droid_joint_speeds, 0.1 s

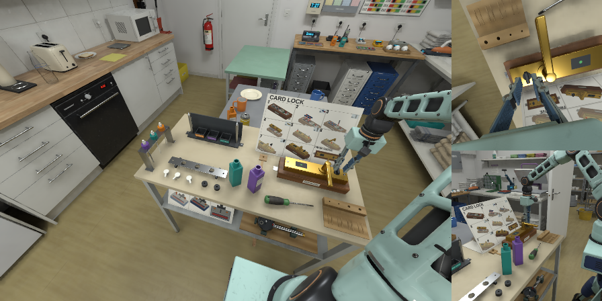R joints 40 43 32 88 -26 57 0, 556 -174 116, 0 1 -100, 1 100 1, 26. Torso joints 405. Base. Camera -4 159 681, 65 20 -73, 30 -95 0

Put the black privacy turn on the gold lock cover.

[0.18, -0.32, 0.09, 0.17, 0.15, 0.13, -0.14, 0.81, 0.000, 0.000, 0.000, 0.00]
